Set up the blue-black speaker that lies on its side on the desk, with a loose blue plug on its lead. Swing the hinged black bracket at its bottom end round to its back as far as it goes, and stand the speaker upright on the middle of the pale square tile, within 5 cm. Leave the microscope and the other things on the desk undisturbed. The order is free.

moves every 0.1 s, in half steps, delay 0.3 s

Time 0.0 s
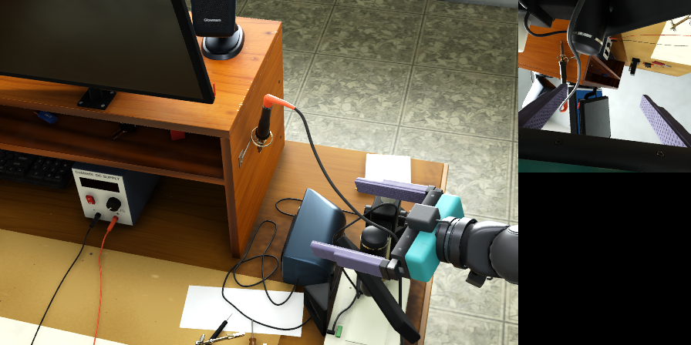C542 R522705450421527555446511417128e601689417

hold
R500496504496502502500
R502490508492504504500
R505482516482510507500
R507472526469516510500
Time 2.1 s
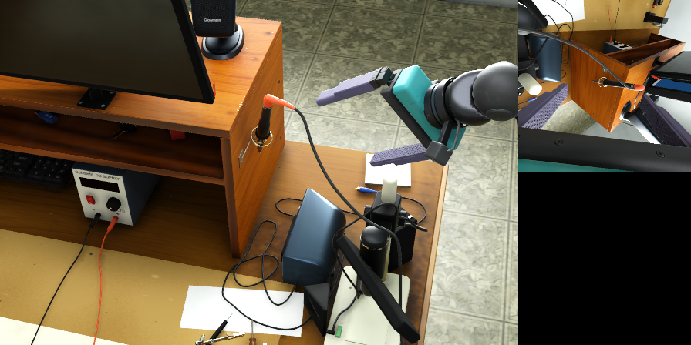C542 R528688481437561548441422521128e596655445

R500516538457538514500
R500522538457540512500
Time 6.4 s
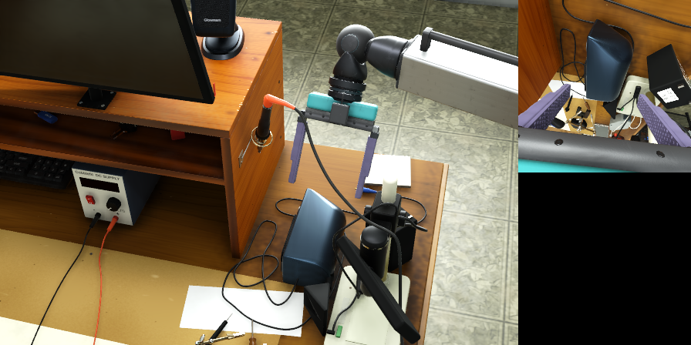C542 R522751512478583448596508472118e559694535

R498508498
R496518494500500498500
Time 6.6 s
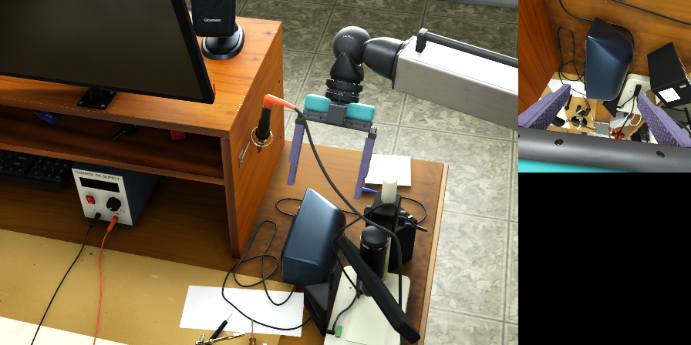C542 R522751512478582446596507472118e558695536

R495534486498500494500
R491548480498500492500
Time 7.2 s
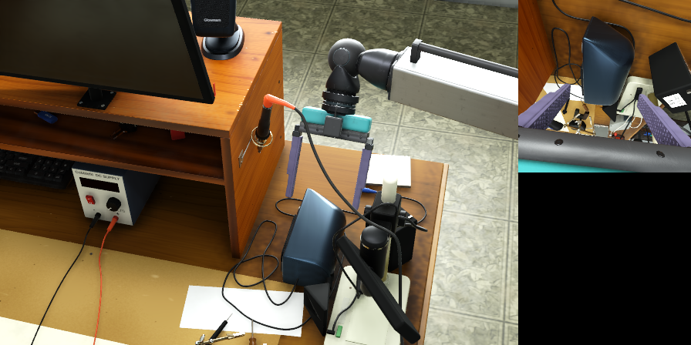C542 R520758509481582446596504472118e555701534

R493556480
R495550482
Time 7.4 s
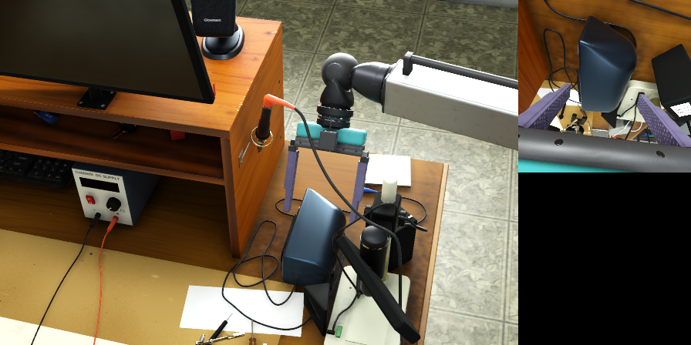C542 R519765506484582445596501473118e552707532

R495540486
R497530490
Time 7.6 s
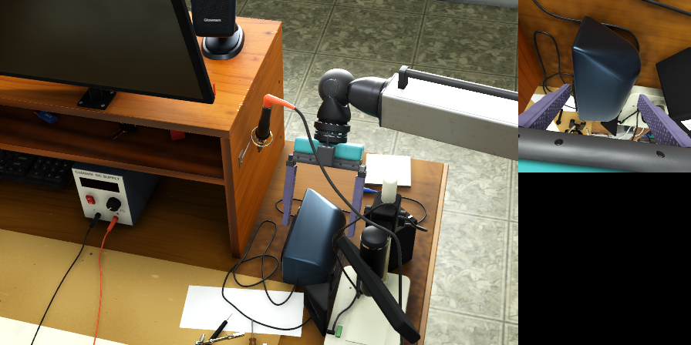C542 R519772504484582445596500473118e551713530

R498520494
R498512496
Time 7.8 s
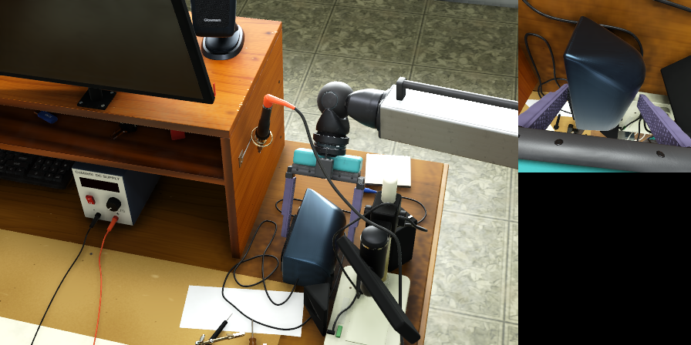C542 R518778502484582445596500473118e551718528

R500506498
R500502500
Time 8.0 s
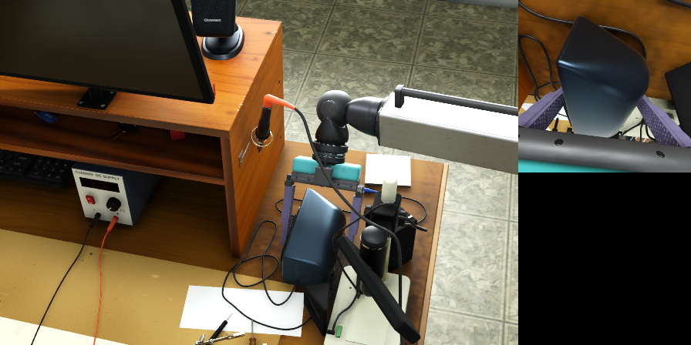C542 R518781501484582445596500473118e551721527

hold
hold
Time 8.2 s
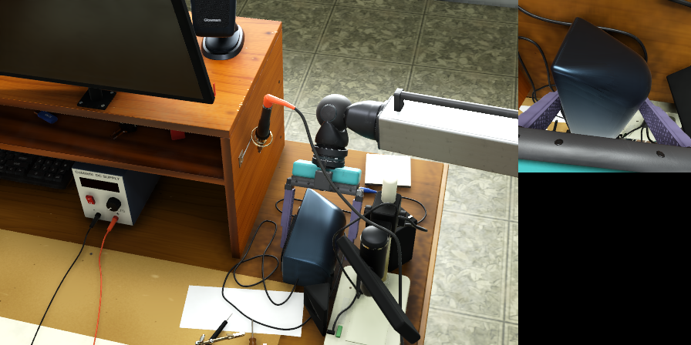C542 R517783500484582445596500473118e550723527

R500498500500500500460
R500500500500500500460
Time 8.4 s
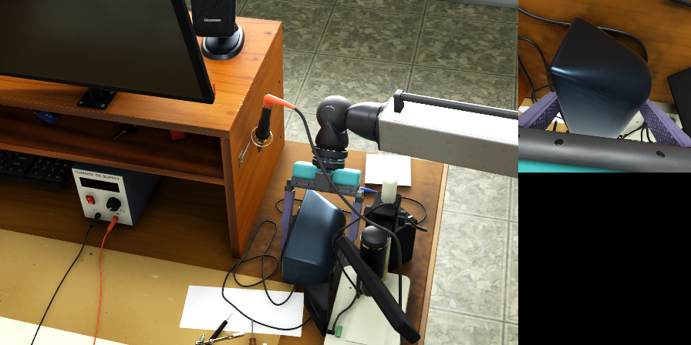C542 R517783500484582445596500473118e551723527

R500500500500500500460
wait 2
R502500498500500500460
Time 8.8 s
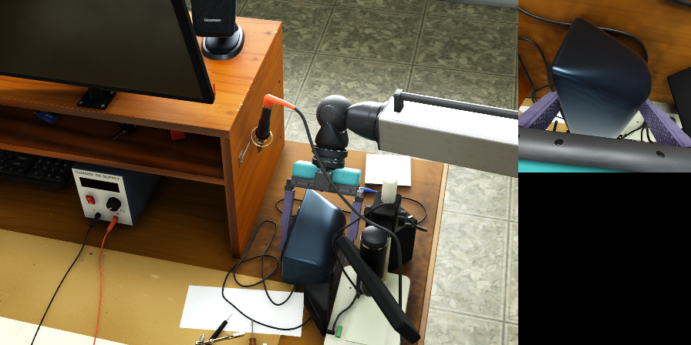C542 R517783500484582445596500473118e551723527

R502500498500500500490
R500500500500500498490
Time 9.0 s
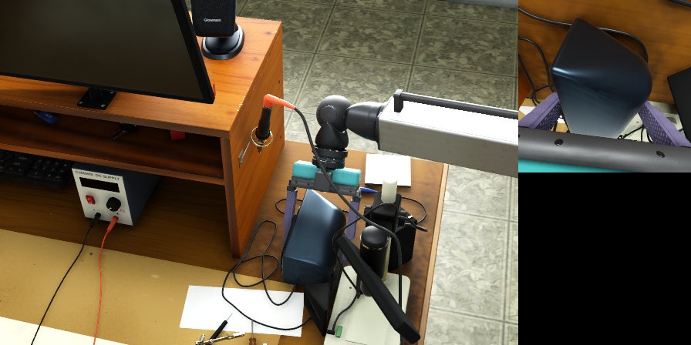C542 R517783500484582445596500472101e550723527

R500498500500500498490
R500494500
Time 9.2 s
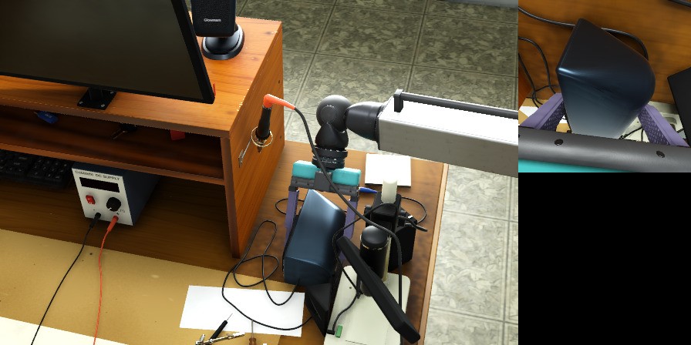C542 R517783500484582445596501472101e551723527

R500486502500500502500
R495472510504502506500
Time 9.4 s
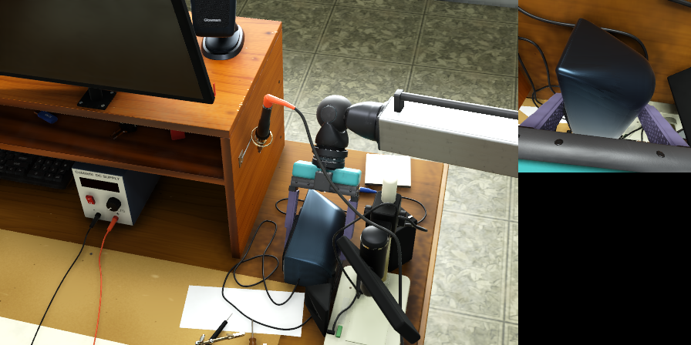C542 R517783500484582445596500472101e550723527

R491456526507502512500
R487442547513502521500
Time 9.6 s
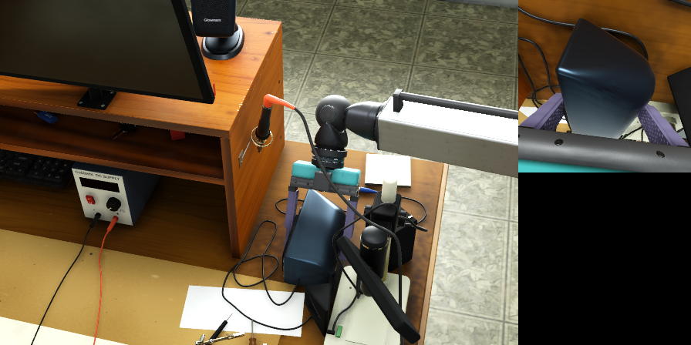C542 R517783500484582445596500472101e550723527

R486436567519504529500
R494436580524500533500
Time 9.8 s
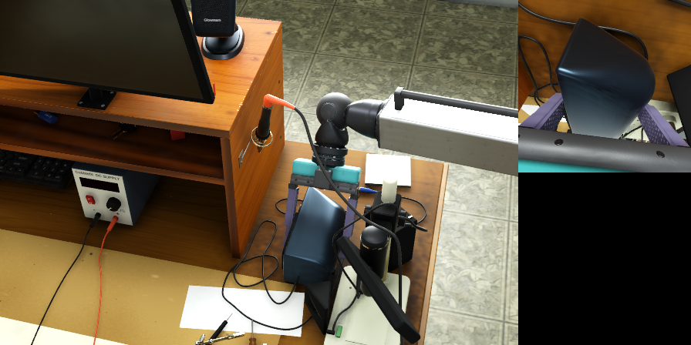C542 R517781501483582446596502472101e551720527

R503438586530496536500
R512440583534490532500
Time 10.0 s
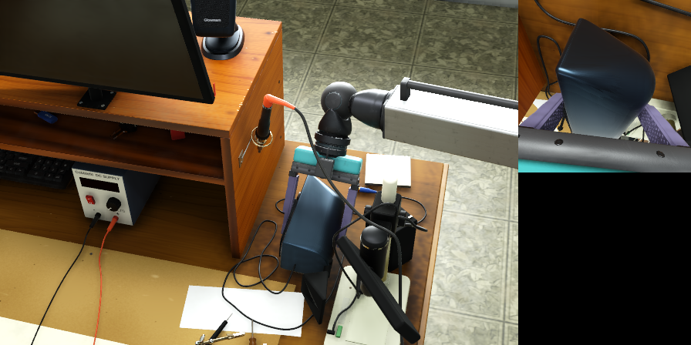C542 R515775506476583450595510472101e554715528

R520442577539486528500
R519444565539484524500
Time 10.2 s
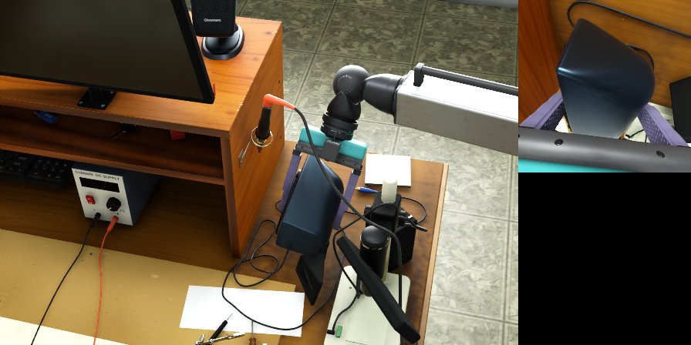C542 R514769514466584458593524473101e560709531

R515448555539482522500
R510448547539480520500
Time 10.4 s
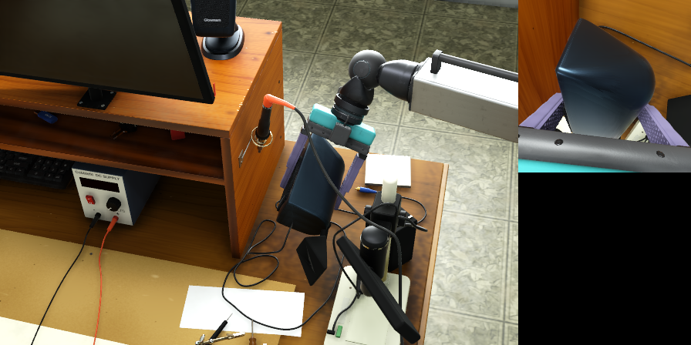C542 R515762523457584467590539480101e567703533

R506450538539478518500
R502450532539476516500
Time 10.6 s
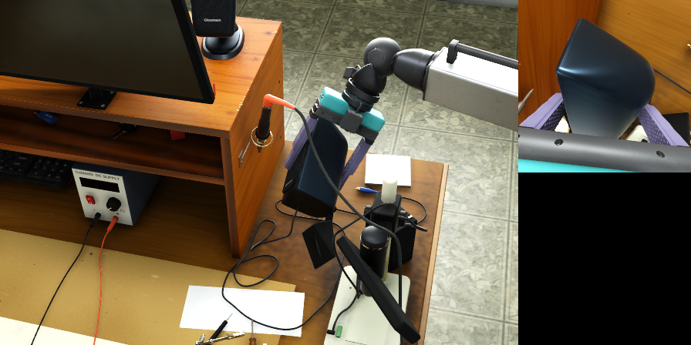C542 R517757531450584477587549492101e573698533

R501452528541476516500
R499456524541476514500
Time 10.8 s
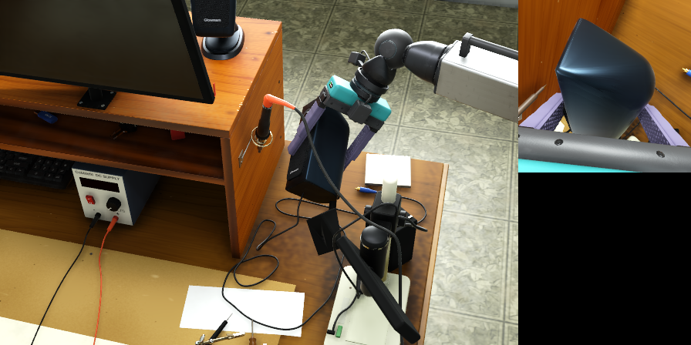C542 R518751536446583485583556506101e577695532

R497458522541476512500
R495462520542476510500
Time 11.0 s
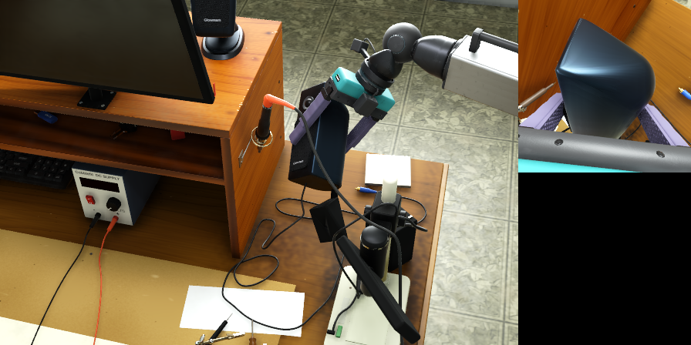C542 R519746540441581493578559522101e580691531

R495468518542478508500
R497474518542478508500
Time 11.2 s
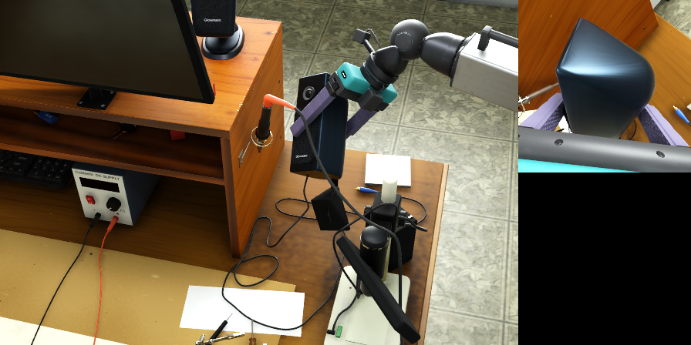C542 R518742542437578500572558539101e583689528

R499478518542476506500
R501486518542476502500
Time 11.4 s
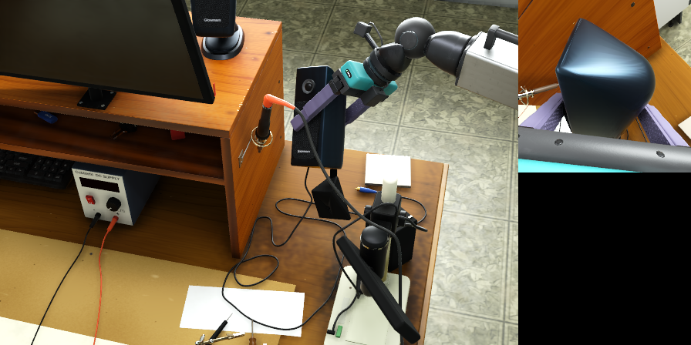C542 R518738545434575506565553554101e585688526

R503494518542478500500
R505504518544480500500
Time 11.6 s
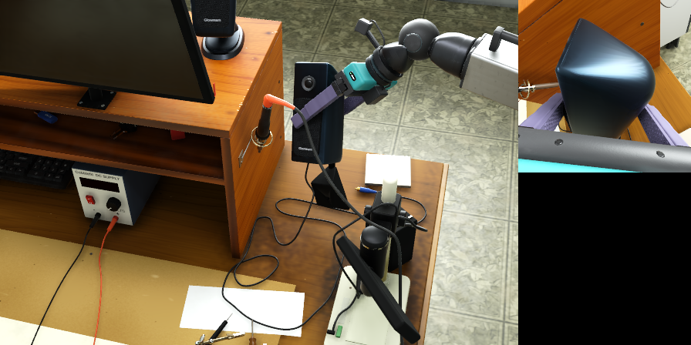C542 R517735547431572512559545567101e586688524

R507512518544478498500
R511522517544478496500
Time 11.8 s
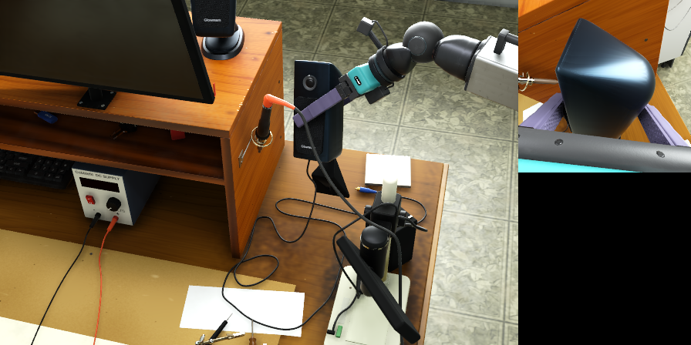C542 R517734549429568517552534579101e588688523

R513530517542480494500
R515536515538482494500
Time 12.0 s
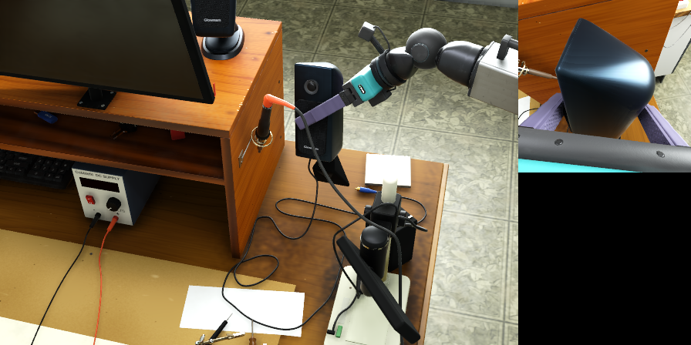C542 R518735551427565522545521587101e589691521

R515536511532484494500
R512526507524488495500
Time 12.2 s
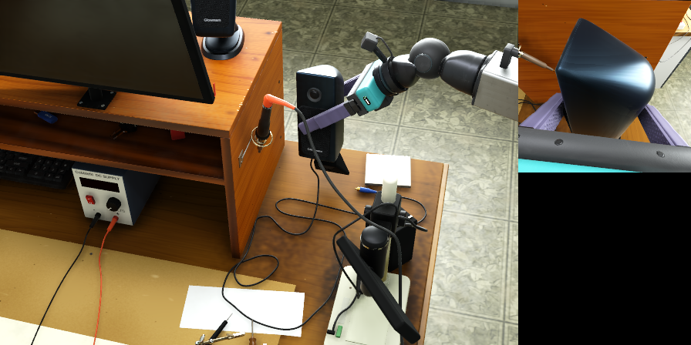C542 R518737553426562527538505593101e591695520

R508516504514494497500
R504506502506498498500
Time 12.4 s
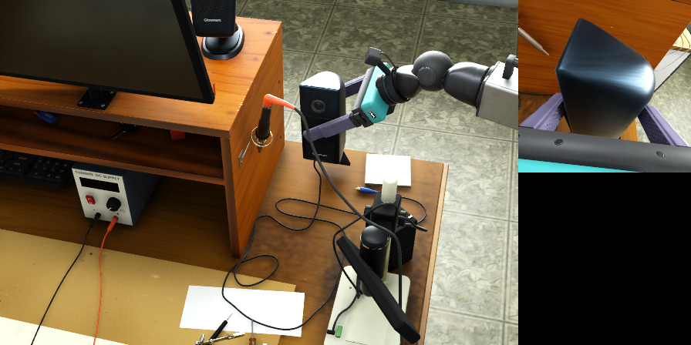C542 R520741554425559531531490595101e593700519

R502500500
hold
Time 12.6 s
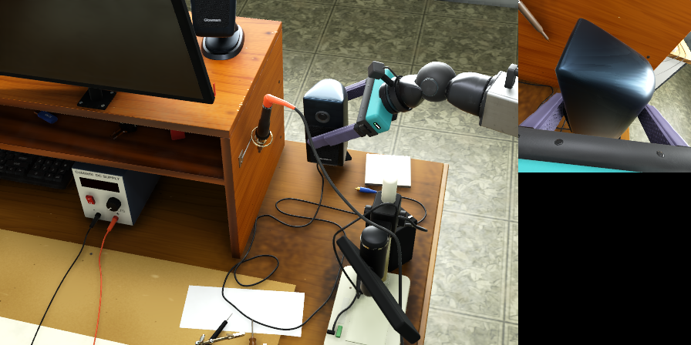C542 R521745555425557533526480594101e595705518

hold
hold
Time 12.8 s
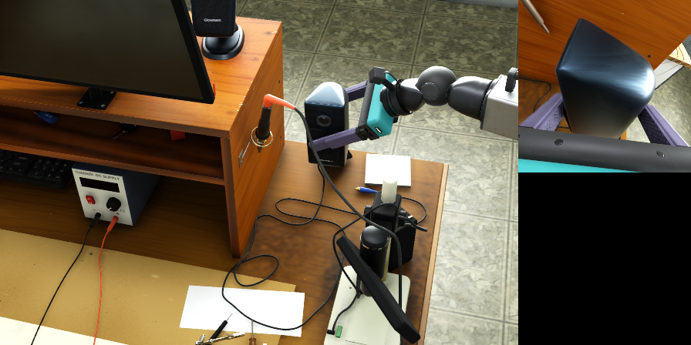C542 R521746556425557534525477594101e595706518

R500498494
R499500488502502500500
R495504478500504502500
R494508470494506504500
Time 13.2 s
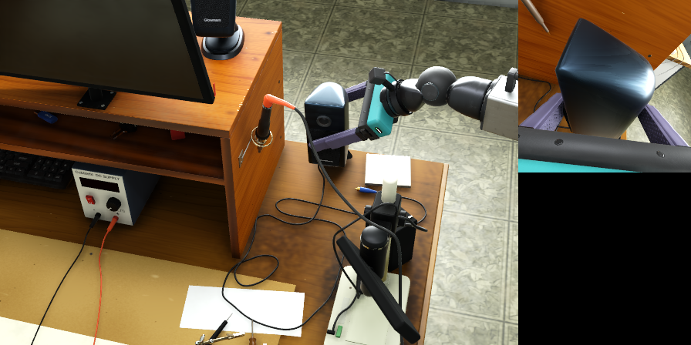C542 R521746556425557534525477594101e595706518

R490512463486506505500
R488518457476504507500
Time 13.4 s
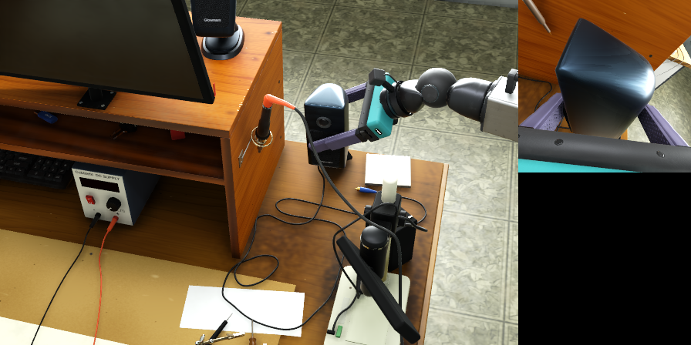C542 R521746555425556534526477594101e595706517

R488520457468502508500
R490520459463500510500
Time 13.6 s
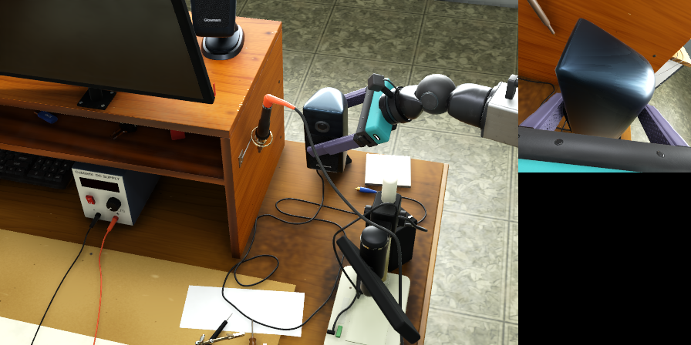C542 R521747552425556535528478593101e594707514

R490518461461500512500
R490514467461500512500
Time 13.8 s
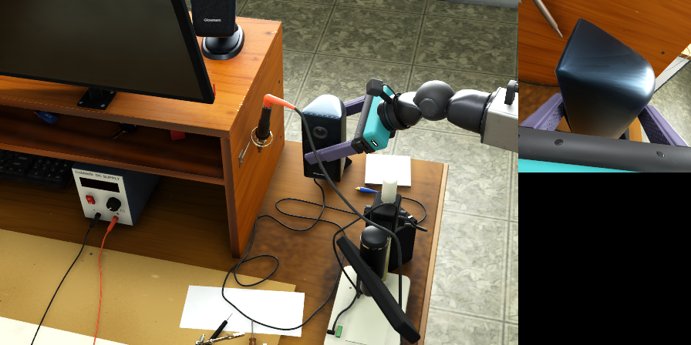C542 R519749547424557532530486594101e594708512

R491512472461500512500
R493514476461500512500
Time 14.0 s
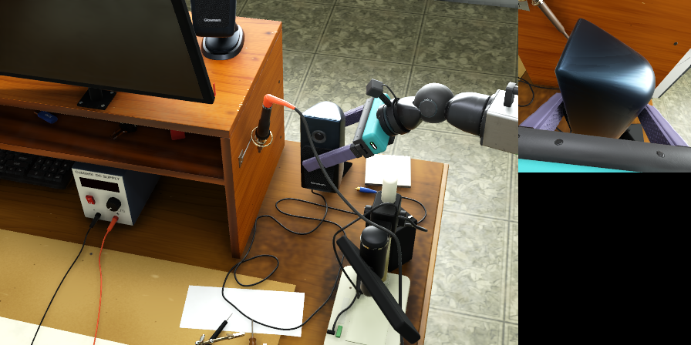C542 R518752543422558525530499595101e594710512

R495518482463500510500
R497518490468500508500
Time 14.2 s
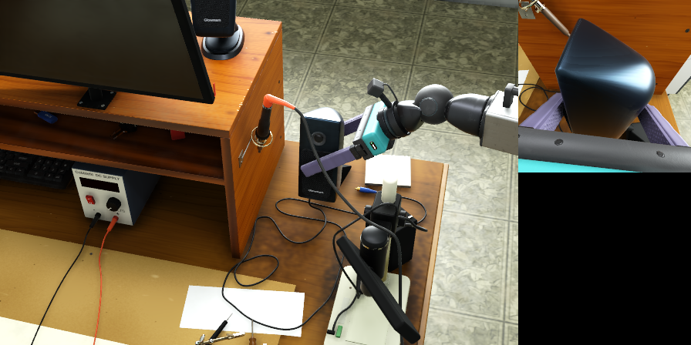C542 R517753539420558517530513594101e594711514

R498520492476500507500
R498520492484500505500
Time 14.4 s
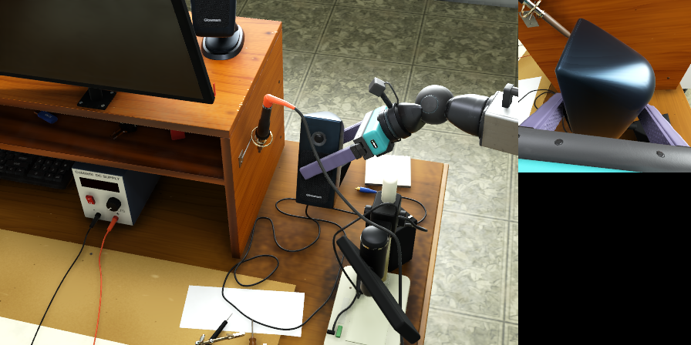C542 R516755537418556509529528592101e595714516

R498518492492500502500
R498514492496500500500
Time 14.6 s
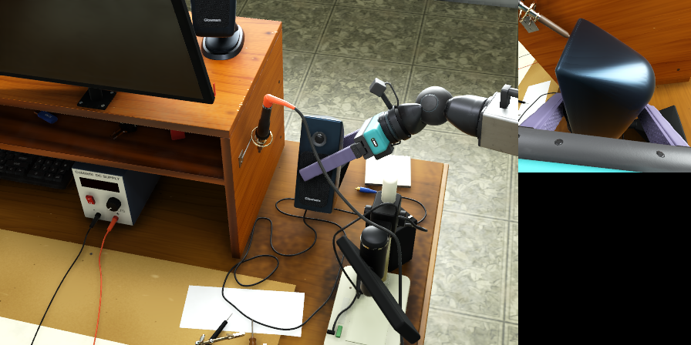C542 R516757536416554503528539588101e595717520

R500510494
R500510496
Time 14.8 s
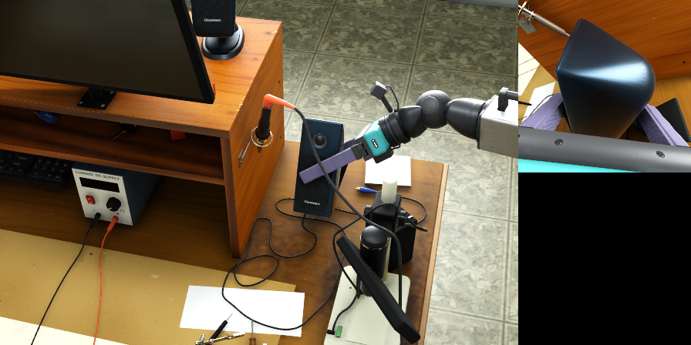C542 R516759535415552500527545585101e596720521

hold
hold
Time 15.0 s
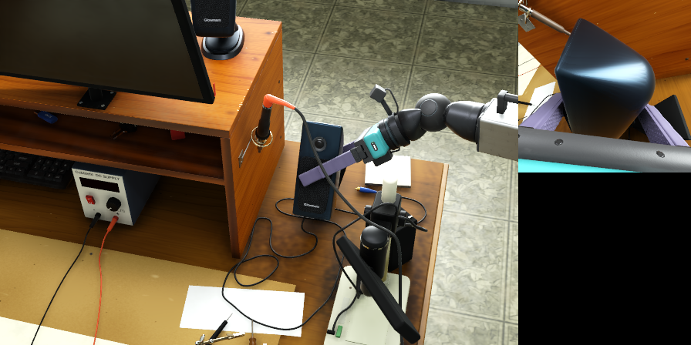C542 R515760534415552500527545585101e595721520

R500500500
R502492502
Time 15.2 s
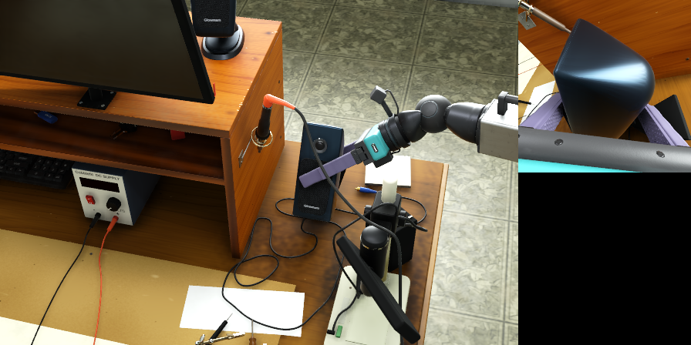C542 R515761534415552500527544586101e595721520

R511478511500506498500
R523466521510512495500
R538462534523518489500
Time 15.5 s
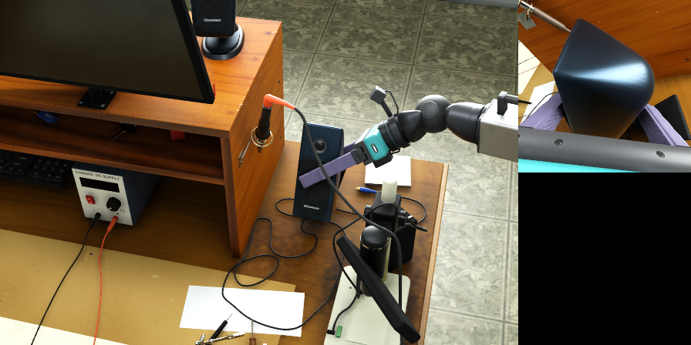C542 R515761534415553499527544585101e595721520

R550468547529522487500
R559482555531524486500
